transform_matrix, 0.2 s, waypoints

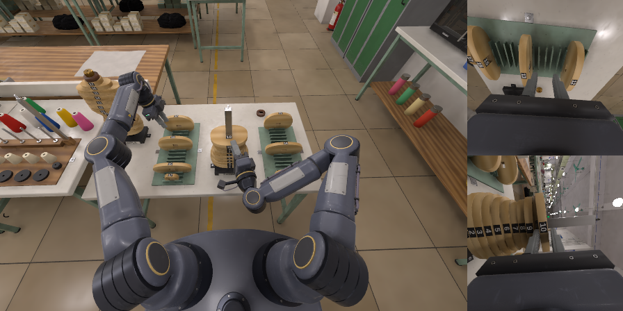R 462 -16 236, 96 26 0, 0 0 100, 22. L 676 305 153, 0 -26 -97, 100 0 0, 31. Base. Camera 46 -1 789, 56 -2 -83, -3 -100 0
right matrix: -0.262 -0.004 0.965 0.462 0.965 0.000 0.262 -0.016 -0.001 1.000 0.003 0.236; gripper: 0.022
left matrix: -0.001 1.000 -0.002 0.676 0.967 0.001 -0.256 0.305 -0.256 -0.002 -0.967 0.153; gripper: 0.031
base: 0.000 0.000 0.000

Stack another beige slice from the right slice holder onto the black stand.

right matrix: -0.262 0.050 0.964 0.449 0.965 -0.001 0.262 -0.029 0.014 0.999 -0.048 0.251; gripper: 0.031
left matrix: -0.001 1.000 -0.001 0.675 0.967 0.001 -0.256 0.305 -0.256 -0.001 -0.967 0.154
